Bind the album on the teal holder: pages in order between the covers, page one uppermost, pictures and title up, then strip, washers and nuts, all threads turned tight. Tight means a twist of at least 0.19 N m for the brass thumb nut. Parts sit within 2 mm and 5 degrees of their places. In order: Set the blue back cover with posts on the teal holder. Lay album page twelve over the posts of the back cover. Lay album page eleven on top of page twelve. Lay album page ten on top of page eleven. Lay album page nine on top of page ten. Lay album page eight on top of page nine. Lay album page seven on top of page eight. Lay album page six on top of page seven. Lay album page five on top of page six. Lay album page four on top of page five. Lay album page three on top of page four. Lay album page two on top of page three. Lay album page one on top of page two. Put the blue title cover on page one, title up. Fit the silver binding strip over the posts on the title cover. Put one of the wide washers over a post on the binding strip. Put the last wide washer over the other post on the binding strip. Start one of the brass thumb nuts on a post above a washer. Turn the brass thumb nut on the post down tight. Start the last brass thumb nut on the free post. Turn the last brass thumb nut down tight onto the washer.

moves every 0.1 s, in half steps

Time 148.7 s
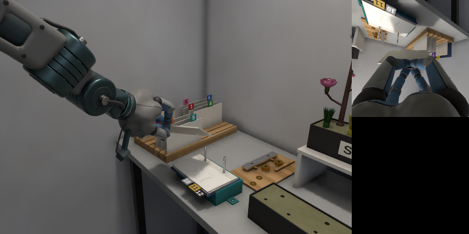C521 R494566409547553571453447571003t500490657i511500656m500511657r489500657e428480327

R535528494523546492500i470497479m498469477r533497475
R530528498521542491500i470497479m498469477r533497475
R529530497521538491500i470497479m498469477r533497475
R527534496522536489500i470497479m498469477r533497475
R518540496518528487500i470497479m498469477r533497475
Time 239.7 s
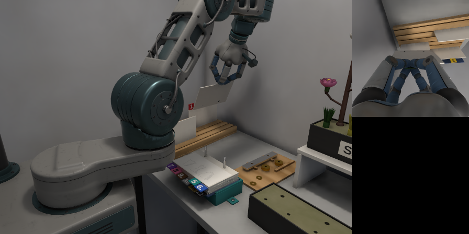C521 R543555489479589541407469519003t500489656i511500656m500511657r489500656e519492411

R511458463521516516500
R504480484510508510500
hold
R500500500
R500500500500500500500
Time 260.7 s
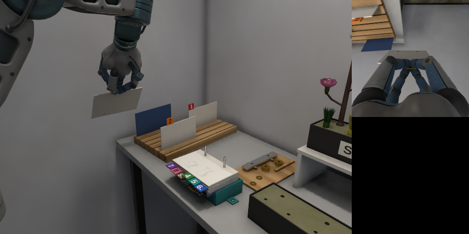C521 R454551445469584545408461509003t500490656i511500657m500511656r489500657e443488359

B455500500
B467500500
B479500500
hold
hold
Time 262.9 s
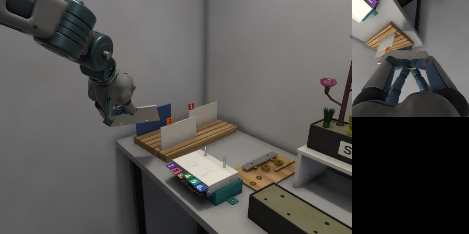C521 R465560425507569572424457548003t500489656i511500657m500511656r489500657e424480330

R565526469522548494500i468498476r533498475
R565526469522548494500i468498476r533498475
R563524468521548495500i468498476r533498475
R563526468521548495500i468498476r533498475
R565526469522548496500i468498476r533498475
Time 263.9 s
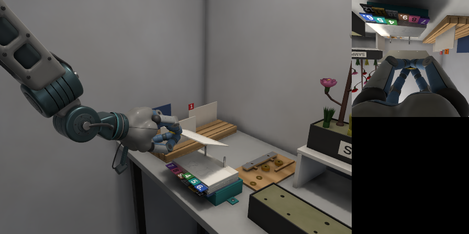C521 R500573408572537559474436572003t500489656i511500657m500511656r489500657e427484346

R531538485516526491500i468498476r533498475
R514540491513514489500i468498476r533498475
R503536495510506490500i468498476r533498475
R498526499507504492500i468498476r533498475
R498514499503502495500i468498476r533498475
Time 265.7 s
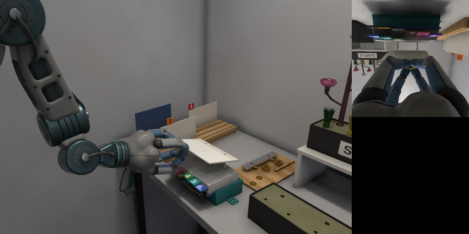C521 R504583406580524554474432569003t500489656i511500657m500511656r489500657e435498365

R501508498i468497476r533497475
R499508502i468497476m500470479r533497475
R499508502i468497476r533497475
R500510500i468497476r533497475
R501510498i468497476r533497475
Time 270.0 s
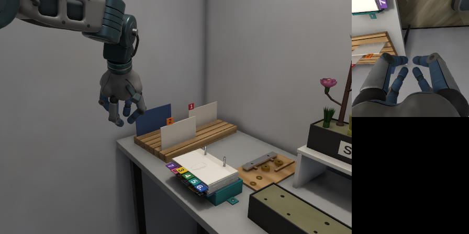C521 R462567430488594531403482518024t500479658i521500657m500521657r479500658e434492351

R481486522478472502500
R493496508490486501500
R499500502
hold
hold
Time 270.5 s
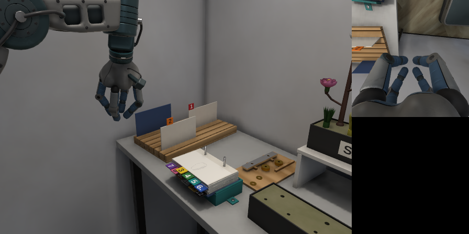C521 R460565433483597520402482507024t500479658i521500657m500521657r479500658e437499362

hold
hold
hold
R499500502
hold
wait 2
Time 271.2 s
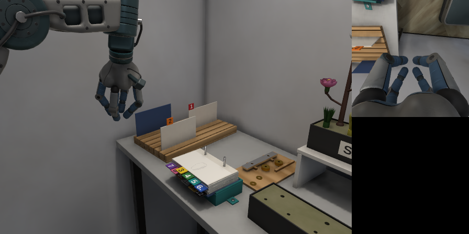C521 R459565433483597520402482507024t500479658i521500657m500521657r479500658e437499362

B502500500
B512500500
B526500500
B539500501
B549500501
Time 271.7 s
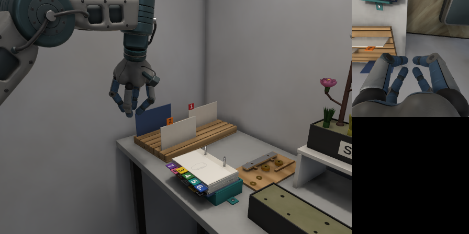C521 R470565441483597520402482507024t500479658i521500657m500521657r479500658e445499369

B555500501
B557500500
B553500500
B545500501
B533500501
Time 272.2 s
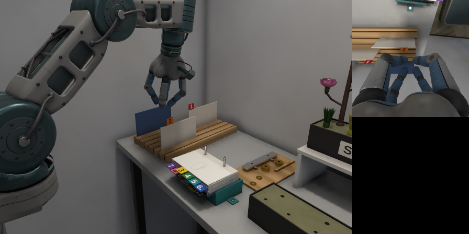C521 R492565459483597520402481507024t500478658i521500657m500521657r479500658e468499387

B518500500
hold
hold
hold
hold
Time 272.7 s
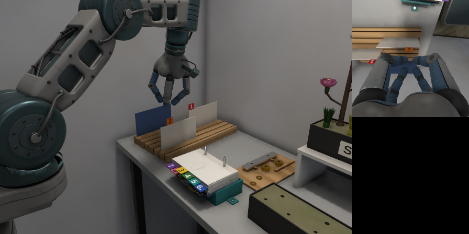C521 R494565460483597520402481507024t500478658i521500657m500521657r479500658e471499389

hold
hold
hold
hold
hold
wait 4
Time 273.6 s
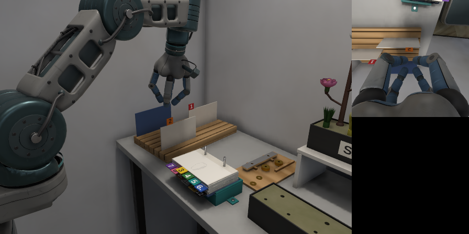C521 R494565460483597520402482507024t500479658i521500657m500521657r479500658e471499389

R503528504486500488500
R506558506474500477500
R500568504472500476500
R499562502478502481500
R498546499486502488500
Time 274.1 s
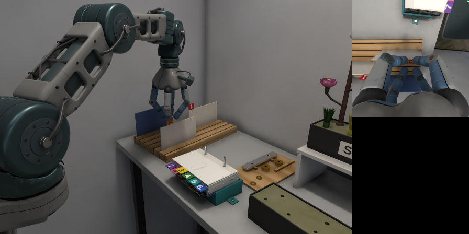C521 R495579460498600501400498510024t500478658i521500657m500521657r479500658e466506394

R500532500
R500516500
hold
R500500500
hold
hold
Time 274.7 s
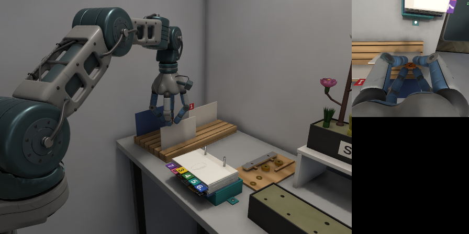C521 R495582460500600500400500510024t500478658i521500657m500521657r479500658e465508396

hold
Rt500506500i495500500m500496500r505500500
hold
Rt500506500i495500500m500495500r505500500
Rt500506500i495500500m500495500r506500500
Rt500506500i495500500m500495500r505500500
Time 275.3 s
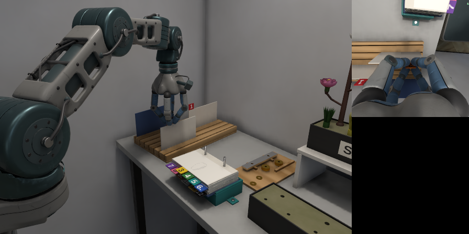C521 R495582460500600500400500510010t500486658i515500658m500516657r485500658e465508396

Rt500506500i495500500m500495500r506500500
Rt500500499i494500500m500499500r500500499
Rt500507496i492500496m500492496r509500495
Rt500515490i480500487m500479487r522500486
R500496500t500523486i470500477m500469478r533500477
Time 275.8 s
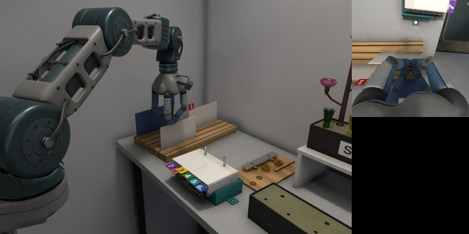C521 R495582460500600500400500510004t500489657i511500657m500512657r488500657e465508396

R501476498t500524484i468500475m500468476r534500475
R504456497504500502500t500523486i469500477r533500476
R510450490513500509500m500469478
R519454478523500517500t500522486e539460453
R523452465531506523500
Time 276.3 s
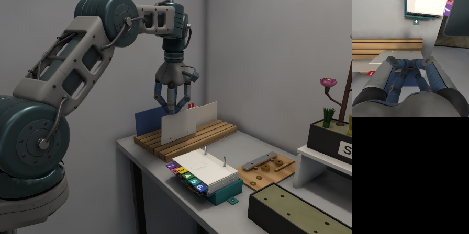C521 R498571458492599511401491510003t500490657i510500657m500512656r488500657e469502390

R518442458536514526500
R515432447538524527500
R514428440538530527500
R511434447533530523500
R508450461526526519500
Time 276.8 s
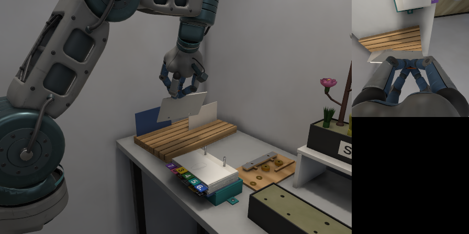C521 R502554445480587545409466525002t500490657i510500657m500511656r489500657e473490367

R503468477516516513500
hold
R501498498
R500500500502500501500
hold
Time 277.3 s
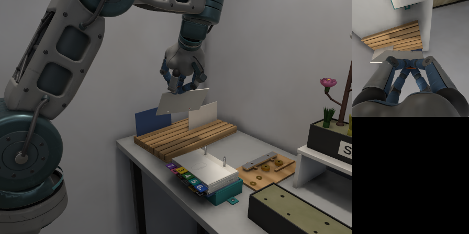C521 R502551444479584551412461528002t500490657i510500657m500511656r489500657e473488361

hold
B496500500
B486500500
B472500500
B458500500
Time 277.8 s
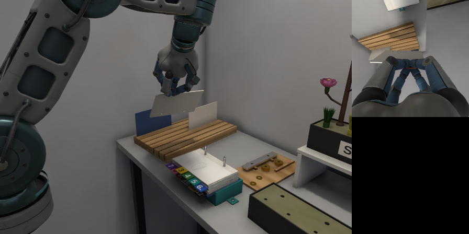C521 R495551439479584550412461527002t500490657i510500657m500511656r489500657e468488358

R496498498 B449500500
Ri469499477m499471479r532499477 B444500500
B444500500
B449500500
B458500500
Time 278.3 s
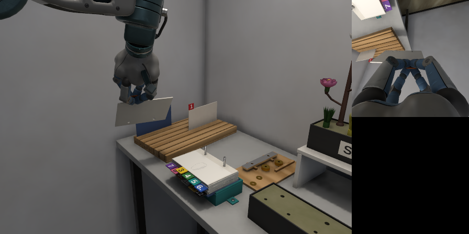C521 R471551420479584551412461527002t500490657i510500657m500511656r489500657e445488340

Ri469499476m499471479r532499477 B470500500
B484500500
hold
Ri469499476m499471479r532499477
Ri469499476m499471479r532499477
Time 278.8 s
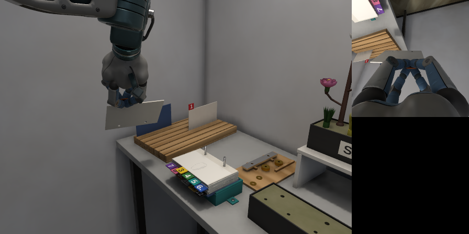C521 R467551417479584550412461527002t500490657i510500656m500511656r489500657e438488334

Ri469499476m499471479r532499477
Ri469499476m499471479r532499477
Ri469499476m499471479r532499477
Ri469499476m499471479r532498477
Ri469498476m499471479r532498477
Ri469498476m499471479r532498477
Ri469498476m499471479r532498477
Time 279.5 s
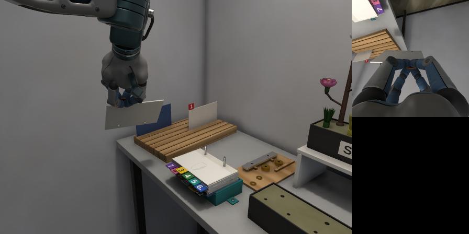C521 R467551417479584550412461527002t500490657i510500656m500511656r489500657e438488335

R503502499503504499500i469498476m499471479r532498477
R515512497511522497500i469498476m499471479r532498477
R531522494519540494500i469498476m499471479r532498477
R538526489523546492500i469498476m499471479r532498477
R538528489523548492500i469498476m499471479r532498477
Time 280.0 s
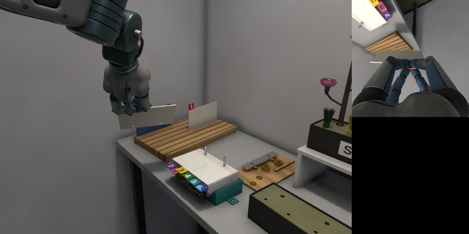C521 R474556416498576565421459545002t500490657i510500656m500511656r489500657e432483327

R537530490523550492500i469498476m499471479r532498477
R537528490521550491500i469498476m499471479r532498477
R539528491521548491500i469498476m499471479r532498477
R538530493523548492500i469498476m499471479r532498477
R538530493523550492500i469498476m499471479r532498477
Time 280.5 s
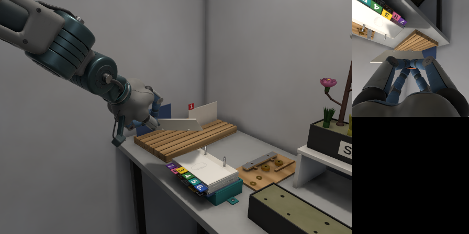C521 R485563414534561572443452567002t500490657i510500656m500511656r489500657e426480325

R536528492523550492500i469498476m499471479r532498477
R535528494523548492500i469498476m499471479r532498477
R537528495521548491500i469498476m499471479r532498477
R534528496521546491500i469498476m499471479r532498477
R529528497521542491500i469498476m499471479r532498477
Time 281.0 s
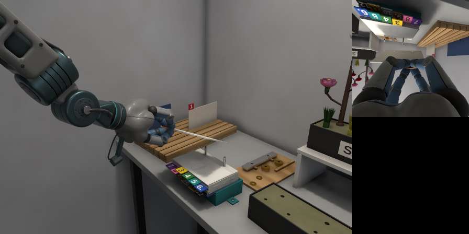C521 R495570412566544561470441575002t500490657i510500656m500511656r489500657e424482340

R527532496522538489500i469498476m499471479r532498477
R524536497520534488500i469498476m499471479r532498477
R513540500517524486500i469498476m499471479r532497477
R503538499512514486500i469497476m499471479r532497477
R498528499508506489500i469497476m499471480r532497477
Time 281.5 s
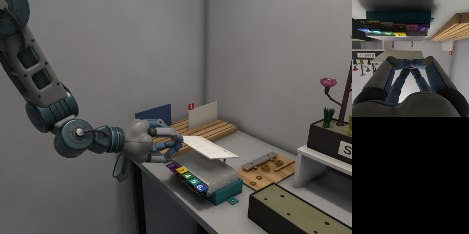C521 R500580411581528551479433571002t500490657i510500656m500511656r489500657e426494369

R498518499506502494500i469497476m499471480r532497477
R498508499i469497476m499471480r532497477
Ri469497476m499471480r532497477
Ri469497476m499471480r532497477
Ri469497476m499471480r532497477
Ri469497476m499471480r532497477
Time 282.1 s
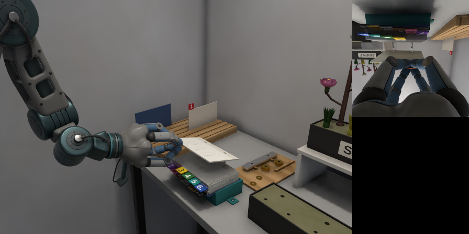C521 R500581411582526551478432570002t500490657i510500656m500511656r489500657e426499374

Ri469497476m499471480r532497477
Ri469497476m499471480r532497477
Ri469497476m498471480r532497477
R500502500i469497476m498471480r532497477
R500506500499500497500i469497476m498471480r532497477
R500508500i469497476m498472480r532497477
R500510500i469497476m498472480r532497477
R501510498i469497476m498472480r532497477
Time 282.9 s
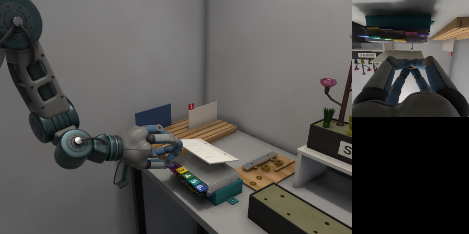C521 R500583411582525551477433570002t500490657i510500656m500511656r489500657e427501376

R500508500i469497476m498472480r532497477
R499508502i469497476m498472480r532497477
R499508502i469497476m498472480r532497477
R500510500i469497475m498472480r532497477
R501510498i468497475m498472480r532497477
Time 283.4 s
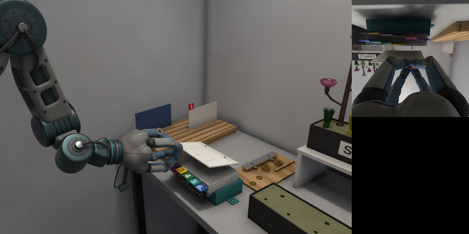C521 R500585411582525551477433570002t500490657i510500656m500511656r489500657e428503378

R501510498i469497476m498472480r532497477
R500508500i469497476m498472480r532497477
R499506502i469497476m498472480r532497477
R499506502i469497476m498472480r532497477
R501508498i469497476m498472480r532497477
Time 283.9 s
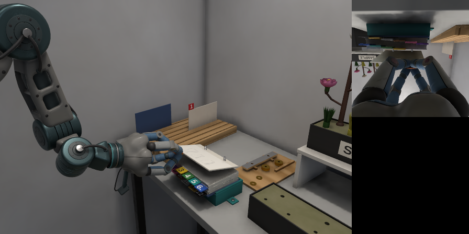C521 R500588411582525551477433570002t500490657i510500656m500511656r489500657e428506379

R501508498i469497475m498472480r532497477
R500506500i469497475m498472480r532497477
Ri469497475m498472480r532497477
Ri469497476m498472480r532497477
Ri469497476m498472480r532497477
Ri469497476m498472480r532497477
Rt500517490i475497483m499478486r525497484
R499504502t500506497i491499495m499492496r509499495
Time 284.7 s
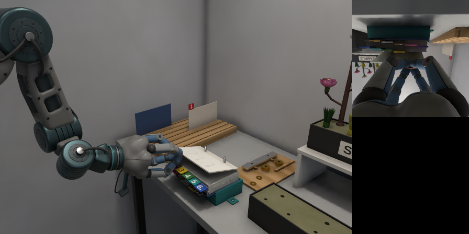C521 R500589411582525551477433570002t500490657i510500656m500511656r489500657e429507379

R498508504t500499500i501500500m500501500r499500500
Rt500497500i503500500m500503500r497500500
R498502499t500495500i505500500m500505500r495500500
R490500493t500490500i509500500m500510500r491500500
R478500486t500490500i510500500m500511501r490500500
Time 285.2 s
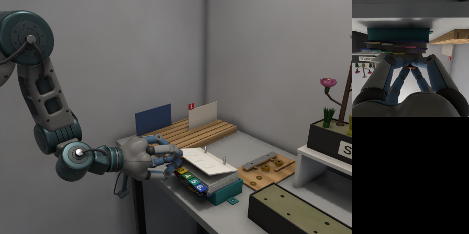C521 R498590411582525551478433570015t500483657i516500657m500517657r483500657e428508381

R468498480t500494500i506500500m500505501r494500500
R463496480497496501500t500499500r499500500
R467492494490488501500i499500500
R475488509486482501500t500501500m500499500
R478486515483478502500
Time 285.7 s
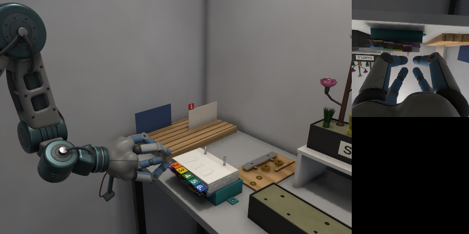C521 R490588409578529555473437572025t500478657i522500657m500522657r478500657e426504380

R475484516480476503500
R474484515479474505500
R467484519477470506500
R462482525474466506500
R457478534471460507500
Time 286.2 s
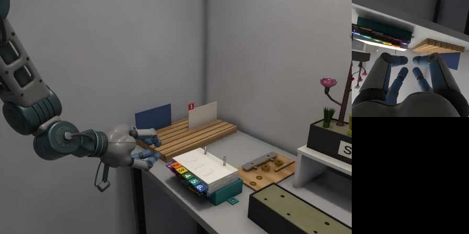C521 R482585414563544564457451576025t500478657i521500657m500522657r479500657e424490354

R452470542466450509500
R448464547460444510500
R444462549459440509500
R443462551459440509500
R447464551459442509500
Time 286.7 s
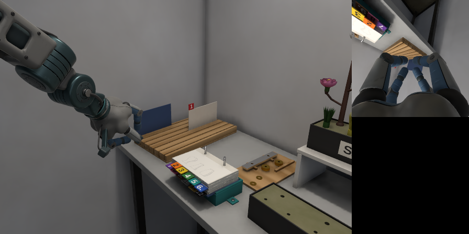C521 R467577426526571565426471561025t500478657i521500657m500522657r479500657e424483336

R448464549457444508500
R447466551457444508500
R446466553459444509500
R446466553459444509500
R452470547462450507500
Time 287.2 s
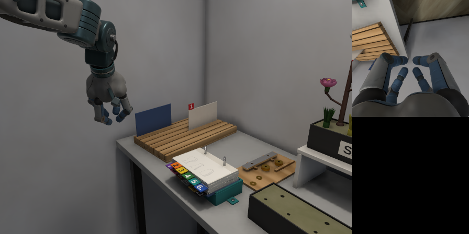C521 R452568438492592537405482525025t500478657i521500657m500522657r479500657e427489352

R461478538470460504500
R476488523480474503500
R493496510490488501500
hold
hold
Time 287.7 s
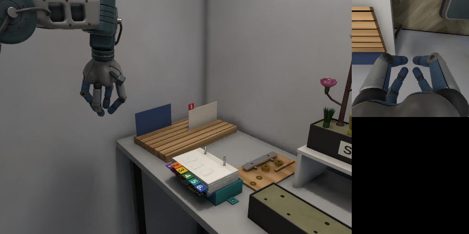C521 R446565443484597520402482507025t500478657i521500657m500522657r479500657e429497367

hold
B502500500
B509500500
B519500500
B530500500
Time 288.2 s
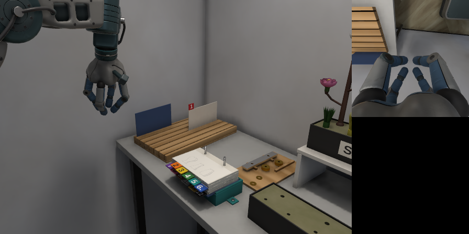C521 R449565445484597520402482508025t500478657i521500657m500522657r479500657e432497370

R502502501 B540500500
B548500500
B555500500
B560500500
B563500500
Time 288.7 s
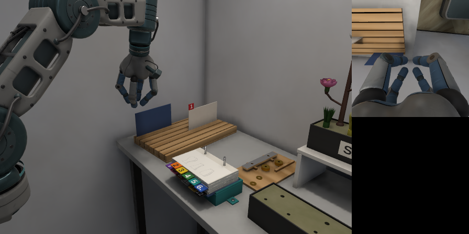C521 R471565462484597520402482508025t500478657i521500657m500522657r479500657e454497387

B565500500
B565500501
B563500501
B559500500
B554500500
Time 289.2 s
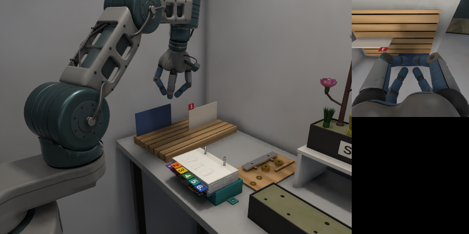C521 R499565484484597520402482507025t500478657i521500657m500522657r479500657e482497408

B546500500
B538500500
B529500500
B518500500
B508500500
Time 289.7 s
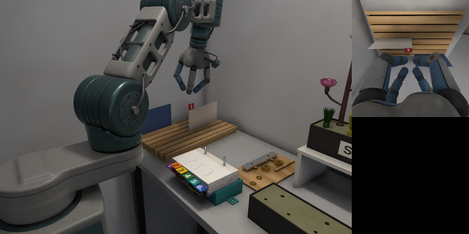C521 R514566496484597520402482507025t500478657i521500657m500522657r479500657e497497420

hold
hold
hold
hold
hold
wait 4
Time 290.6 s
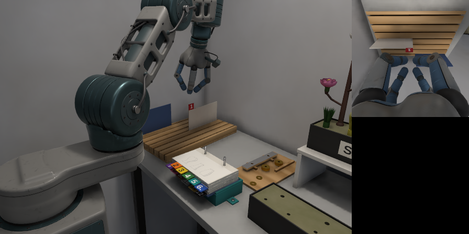C521 R514565496484597520402482507025t500478657i521500657m500522657r479500657e497497420

R503532504486500488500
R503564506472500476500
R498572508471500478500
R497562505478500481500
R500544500
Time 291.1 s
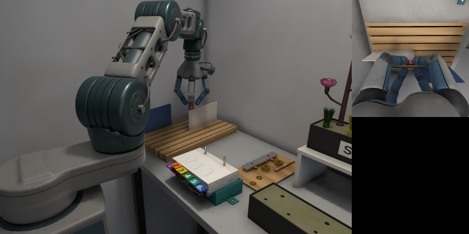C521 R515580496498600501400498509025t500478657i521500657m500522657r479500657e492504428

R498528499497500494500
R500514500
hold
hold
hold
Rt500505500i496500500m500495500r504500500
